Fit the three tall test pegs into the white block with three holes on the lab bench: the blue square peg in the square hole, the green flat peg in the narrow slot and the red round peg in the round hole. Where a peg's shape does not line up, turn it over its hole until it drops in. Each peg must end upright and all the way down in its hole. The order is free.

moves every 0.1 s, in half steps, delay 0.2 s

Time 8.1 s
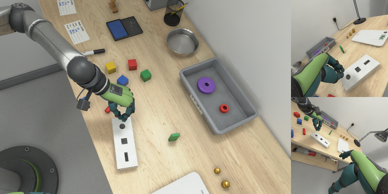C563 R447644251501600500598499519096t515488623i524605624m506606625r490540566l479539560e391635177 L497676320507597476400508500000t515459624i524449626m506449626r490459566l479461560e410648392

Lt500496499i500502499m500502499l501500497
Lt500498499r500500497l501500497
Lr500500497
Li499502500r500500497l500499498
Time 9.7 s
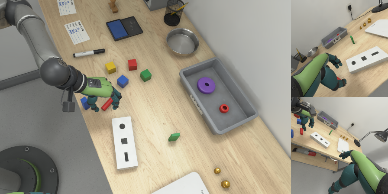C563 R447644251501600500598499519096t515488623i524605624m506606625r490540566l479539560e391636177 L480676329509599487405505469044t515483625i524424626m506424625r491460565l479460559e406646397

L440500531509466508500
L447506527508466509500
L456512523506468511500
L474514513506476511500e511498491
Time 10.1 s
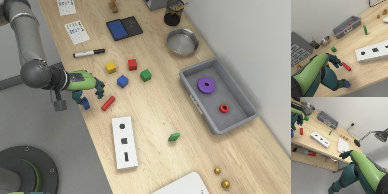C563 R447644251501600500598499519096t515488623i524605624m506606625r490540566l479539560e391636177 L467676336507600495416503446045t515483624i524423626m506423625r491460565l479461559e404645399

L489514506505484506500e515492490
L498508501503490503500e511492494
L500504500e506492498
hold
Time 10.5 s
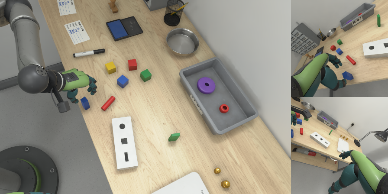C563 R447644251501600500598499519096t515488623i524605624m506606625r490540566l479539560e391635177 L462679338502600499426501433045t515483624i524423626m506423625r491460565l479461559e405644398

hold
hold
L497528500t500496500i500504500m500504500e498492504
L496554498500502503500t500494500i500506500m500505500e497496505
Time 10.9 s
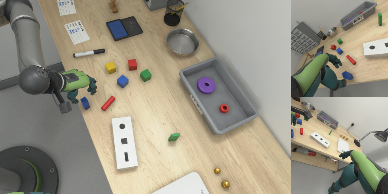C563 R447644251501600500598499519096t515488623i524605624m506606625r490540566l479539560e391635177 L462679338501600499426500433045t515483625i524423626m506423625r491460565l479461559e406643398

L497552500t500494500i500506500m500505500
L497534500500500500500t500495500i500506500m500505500
L498518501t500496500i500506500m500505500
L500506500t500496500i500506500m500505500
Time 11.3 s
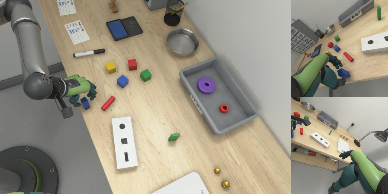C563 R447644251501600500598499519096t515488623i524605624m506606625r490540566l479539560e391635177 L461687338500600499426499433036t515478625i524428626m506428625r491460565l479461559e405643398

Lt500495500i500506500m500505500
Lt500495500i500506500m500505500
Lt500495500i500507500m500505500
Lt500495500i500507500m500505500
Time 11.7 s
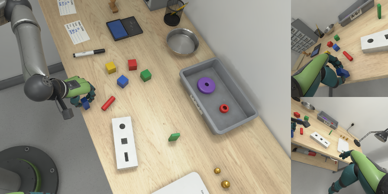C563 R447644251501600500598499519096t515488623i524605624m506606625r490540566l479539560e391635177 L461689338500600499426499433023t515473625i524436626m506434625r491460565l479461559e405644398

Lt500500499i499502500m500505500
Lt500496499i499504499m500502499
Lt501488497i498507498m500504498r499500499l500500499
Lt502480494i498510496m500506496r500500497l501500497
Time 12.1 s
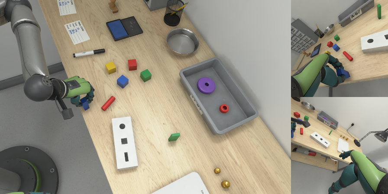C563 R447644251501600500598499519096t515488623i524605624m506606625r490540566l479539560e391635177 L461689338500600499426499433018t515472625i524440626m506439626r491460565l479461559e405644398

Lt502478493i498511496m500508496
Lr500500497l501499497
Lr500500497l501499497
Lm499509497
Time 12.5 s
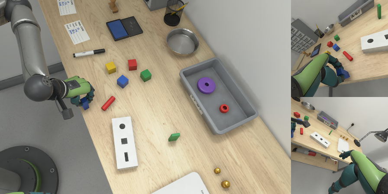C563 R447644251501600500598499519096t515488623i524605624m506606625r490540566l479539560e391635177 L461689338500600499426499433015t515470624i524441626m507439625r491460563l479461557e405644398

L500498500r500500497l500500498
L500490500t503480494r500500497l500500498
L500476500
L502454499500504503500
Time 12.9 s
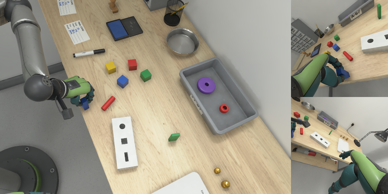C563 R447644251501600500598499519096t515488623i524605624m506606625r490540566l479539560e391635177 L461689338500600499426499433015t515470624i524441626m507439625r491460560l479460554e405644398

L506434495501508504500r499499498l500499499
L522424482502512506500e528462487
L539426466502516509500e544454472
L558448450502518509500e555464453
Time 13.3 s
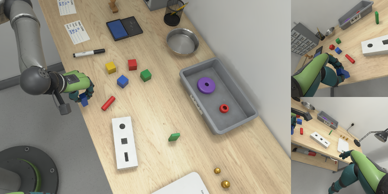C563 R447644251501600500598499519096t515488623i524605624m506606625r490540566l479539560e391635177 L462678337498600499423498436015t515470624i524441626m506439625r490460557l479460552e407641398

L567476440502518509500r500498499l500499499e556484439
L574492432502518509500
L574498432502518509500
L575500431503520507500
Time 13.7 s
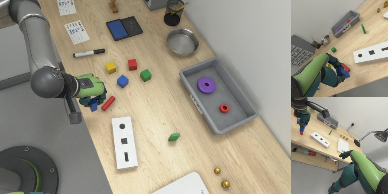C563 R447644251501600500598499519096t515488623i524605624m506606625r490540566l479539560e391635177 L475669327491600501416493447015t515470624i524441626m506439625r490458556l478459551e418634389

L574502432503518507500
L574508432503518507500
L572514436505518506500
L555526450505518506500
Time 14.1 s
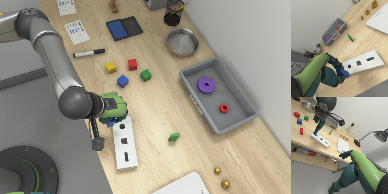C563 R447644251501600500598499519096t515488623i524605624m506606625r490540566l479539560e391635177 L491669312485599505410488458015t515470624i524441626m506439625r490457556l478458551e428633372

L535536467504518505500
L519534485503514503500
L508524494503510503500
L502514499501506502500
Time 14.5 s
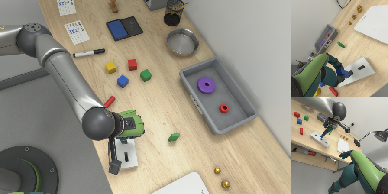C563 R447644251501600500598499519096t515488623i524605624m506606625r490540566l479539560e391635177 L501674303481597511406485470015t515470624i524441626m506439625r490457556l478458551e434632357

hold
hold
hold
hold
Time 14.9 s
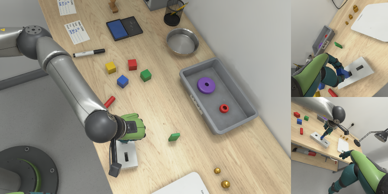C563 R447644251501600500598499519096t515488623i524605624m506606625r490540566l479539560e391635177 L502677302480597513405484474015t515470624i524441626m506439625r490457556l478458551e434633356

L500504500
L501508502
L501512502500502503500
L501512502
L500510500
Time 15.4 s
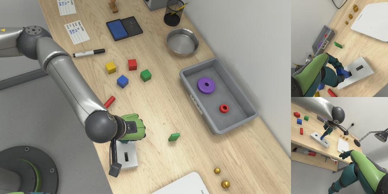C563 R447644251501600500598499519096t515488623i524605624m506606625r490540566l479539560e391636177 L502678303480597512405484474015t515470624i524441626m506439625r490457556l478458551e434633356

L500510500
L502510499
L503506497
L505502496
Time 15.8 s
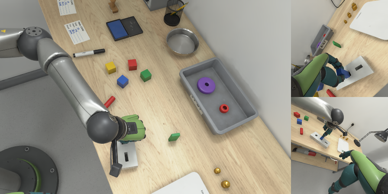C563 R447644251501600500598499519096t515488623i524605624m506606625r490540566l479539560e391636177 L502680303479597512405483475015t515470624i524441626m506439625r490457556l478458551e434634356

L506502495
L506502495
L502500499497500497500
L498500501495500491500
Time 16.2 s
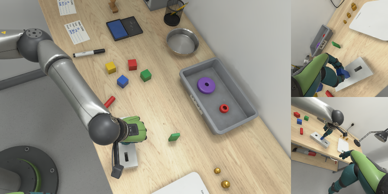C563 R447644251501600500598499519096t515488623i524605624m506606625r490540566l479539560e391635177 L503681302479597512405483475015t515470624i524441626m506439625r490457556l478458551e434635354

L495502507493500488500
L492502506489500486500
L491504508486500483500
L489506509488500482500e481522544
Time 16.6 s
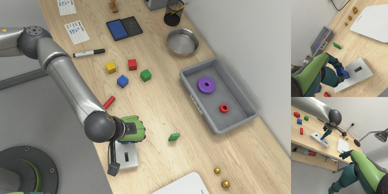C563 R447644251501600500598499519096t515488623i524605624m506606625r490540566l479539560e391635177 L503681302485599509404488475015t515470624i524441626m506439625r490457556l478458551e433636357

L491506508489500483500
L492508506489500486500
L493508503491500489500
L495510504
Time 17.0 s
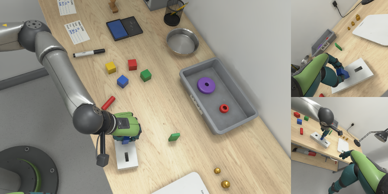C563 R447644251501600500598499519096t515488623i524605624m506606625r490540566l479539560e391636177 L501682303498600500403498476015t515470624i524441626m506439625r490457556l478458551e429639367

L498512501
L501512502
L500510500
L500510500
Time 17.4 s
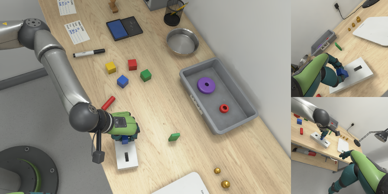C563 R447644251501600500598499519096t515488623i524605624m506606625r490540566l479539560e391636177 L500685304502600497403501476015t515470624i524441626m506439625r490457556l478458551e427641370

L500510500
L500512500
L500512500
L500512500
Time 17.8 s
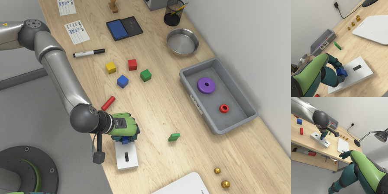C563 R447644251501600500598499519096t515488623i524605624m506606625r490540566l479539560e391636177 L500687304501600497403501476015t515470624i524441626m506439625r490457556l478458551e427642370

L500508500
hold
L500506500
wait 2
Lt502489497i499506498m499505498
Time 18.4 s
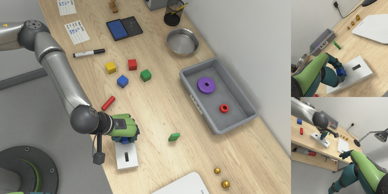C563 R447644251501600500598499519096t515488623i524605624m506606625r490540566l479539560e391635177 L500688304502600497403501476015t515470624i524441626m506439625r490457556l478458551e427643370

L500504500t500499500i500501500m500501500
Lt500501500i500499500m500499500
Lt500501500i500498500m500498500
Lt500501500i500497500m500497500
Lt500502500i500497500m500497500
Lt500507500i500490500m500492500r500502502l500501501
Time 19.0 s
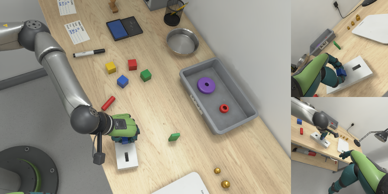C563 R447644251501600500598499519096t515488623i524605624m506606625r490540566l479539560e391635177 L500688304502600497403501476019t515472625i524440626m506438626r490457556l478458551e427643370

Lt500511500i500486500m500488500r500502506l501502505
Li500487500m500488500r500500505l500501504
L500480500i500493499r500501504l501502504
L500438503r500500502l501502503
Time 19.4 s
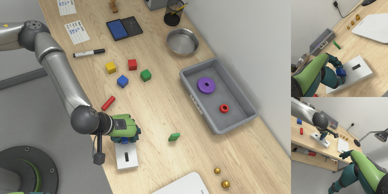C563 R447644251501600500598499519096t515488623i524605624m506606625r490540566l479539560e391635177 L500689304501600497403501476033t515478625i524430626m506430625r490459558l478459552e427643370

L494416512r500500502l501501503
L486430530r500500502
L482456535r500500502
L489482522r500500502l500500502
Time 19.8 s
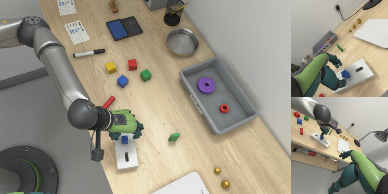C563 R447644251501600500598499519096t515488623i524605624m506606625r490540566l479539560e391636177 L500678305502600497403501476046t515484625i524424625m506423626r490459562l479462557e427638371

Lr500500502
L502500499
hold
Li499499501m500501500
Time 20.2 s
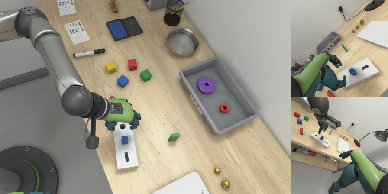C563 R447644251501600500598499519096t515488623i524605624m506606625r490540566l479539560e391636177 L497672309502600497403501476046t515484625i524423625m506423626r490459565l479461559e426636376

Lt500505501i498492502m499508497
Lt500515501i495482501m499523482
Lt500524499i495476498m499531463
Lt500523497i494480497m501525458
Li495488497m501511468
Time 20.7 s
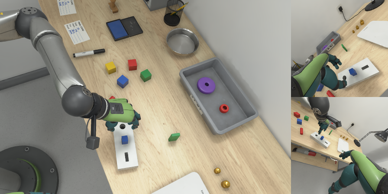C563 R447644251501600500598499519096t515488623i524605624m506606625r490540566l479539560e391636177 L497672309501600497403501476051t515489626i522415627m506433621r490459566l479461560e426636376

Lm501502487
Lm500500494
Lt501501500m500500497
Lt500496501i500501500
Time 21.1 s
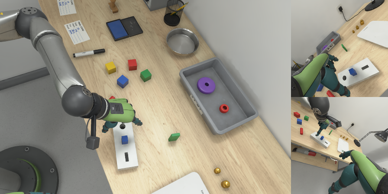C563 R447644251501600500598499519096t515488623i524605624m506606625r490540566l479539560e391635177 L497672309502600497403501476071t514511623i515395624m506457577r490459566l479461560e426636376

L497500505504502502500t500488501i500506501
L494500512508508504500t500484501i500511501
L487502526513516503500t500486497i500510500
L479504540518522503500t500489491
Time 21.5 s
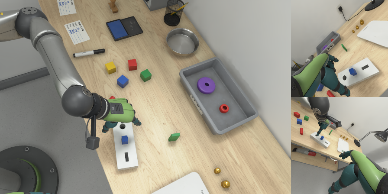C563 R447644251501600500598499519096t515488623i524605624m506606625r490540566l479539560e391635177 L497672310501600498403501476065t515508624i515400625m506457574r490459566l479461560e426636376

L474504550523526502500t501488483i500508491
L474504550523526502500t501491486i500511484
L473504553524526501500t501489490i501511483
L473504553524526501500t500496496i501509489
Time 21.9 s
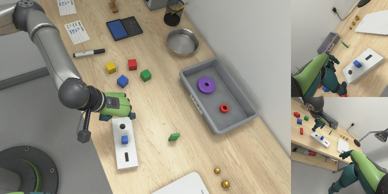C563 R447644251501600500598499519096t515488623i524605624m506606625r490540566l479539560e391636177 L493673318500599511400501491041t516490616i515412624m506457574r490459566l479461560e422634382

L474506550523526500500t500497498i501503496
L471510550522526498500t500498500i500503500
L472518548523526497500t500499500i500501500
L474528544523526497500t500501500
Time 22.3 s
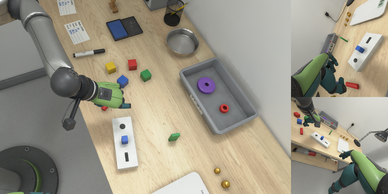C563 R447644251501600500598499519096t515488623i524605624m506606625r490540566l479539560e391636177 L487674329504596528401501511026t516481606i516425607m506457574r490459566l479461560e416631391

L481540531522526495500t500501500i500501500
L486552521521524494500t500498500i500504499m500500499r500500499l500500499
L492554512522524492500t500498500i500502500m500499500r500500501l500499500
L494550502521526491500i500502500r500501500
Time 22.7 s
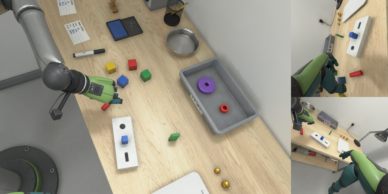C563 R447644251501600500598499519096t515488623i524605624m506606625r490540566l479539560e391636177 L482680339514590542405500531025t516481606i516426608m506457574r490459566l479461560e409631399

L496538498516524492500t500501500i500499500r500500501
L497526500512518493500t500501500i500501500
L498512501507510497500t500499500i500499500m500501500l500501500
Lt500499500
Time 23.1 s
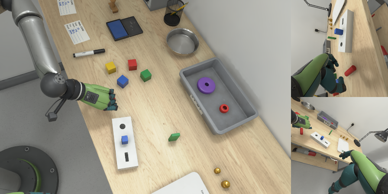C563 R447644251501600500598499519096t515488623i524605624m506606625r490540566l479539560e391636177 L481690341527581551412500547022t516479606i517428607m506456574r490460566l479460560e406634401

L500502500502500499500
hold
hold
hold
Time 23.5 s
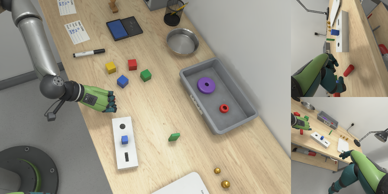C563 R447644251501600500598499519096t515488623i524605624m506606625r490540566l479539560e391636177 L481691341531579553414500551022t516479606i517427607m506457574r490460566l478461560e406634401

L500504497
L499510496
L497522497
L497530497
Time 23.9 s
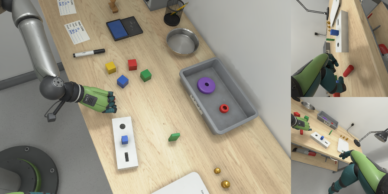C563 R447644251501600500598499519096t515488623i524605624m506606625r490540566l479539560e391635177 L481692340531579553414500551022t516479606i517427607m506457574r490460566l478461560e406634401

L499532496497502500500
L500532497
L500526500
L497520500
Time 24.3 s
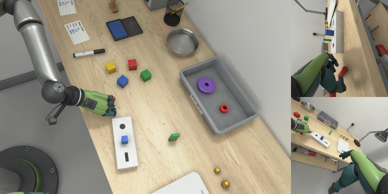C563 R447644251501600500598499519096t515488623i524605624m506606625r490540566l479539560e391635177 L481698340532579552414500552022t516479606i517427607m506457574r490460566l478461560e407637400

L500512500
L500508500
hold
hold
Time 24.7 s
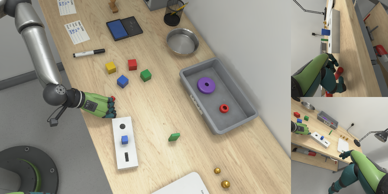C563 R447644251501600500598499519096t515488623i524605624m506606625r490540566l479539560e391635177 L481702340532579552414501552022t516479606i517427607m506457574r490460566l478461560e407638399

L500500500
hold
Lt501497500i500503500
Lt501495500i501505500
hold
Li500505500
Li500505500
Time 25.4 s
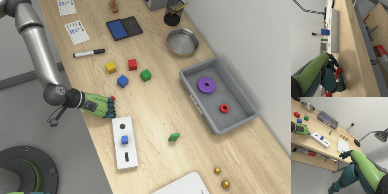C563 R447644251501600500598499519096t515488623i524605624m506606625r490540566l479539560e391636177 L481702340532579552414501552017t517475606i517431607m506457574r490460566l478461560e407638399

Lt500499500i500505500
Lt500498500i500505500
Lt500497500i500505500
Lt500496500i500505500
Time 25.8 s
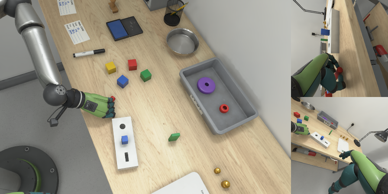C563 R447644251501600500598499519096t515488623i524605624m506606625r490540566l479539560e391636177 L481702340532579552414501552012t517473606i518436608m506457574r490460566l478461560e407638399

Li500503500
Lt500499499i500502499r500500499
Lt501497498i501504497m500500497r500500497l501499498
Lt501495497i501506496
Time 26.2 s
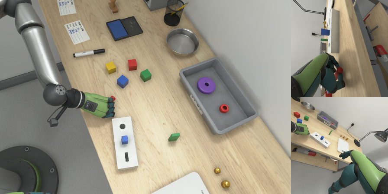C563 R447644251501600500598499519096t515488623i524605624m506606625r490540566l479539560e391636177 L481702340532579552414501552008t517471607i518439609m506457574r490460566l478461560e407638399

Lm500500497r500500497l501499497
Lt500495498i501508497m500500497r500500497
Lm500500497r500500497l501500498
Lm500500497r500500497l500500498
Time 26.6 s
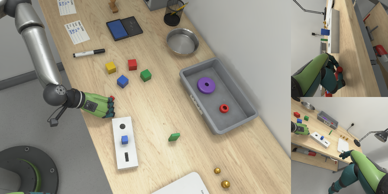C563 R447644251501600500598499519096t515488623i524605624m506606625r490540566l479539560e391636177 L481702340532579552414501552006t518469606i518439608m506457571r490460563l479460557e407638399

Lm500500497r500500497l500500498
hold
Lm500500497r500499497l500499498
L500496500
L500490500
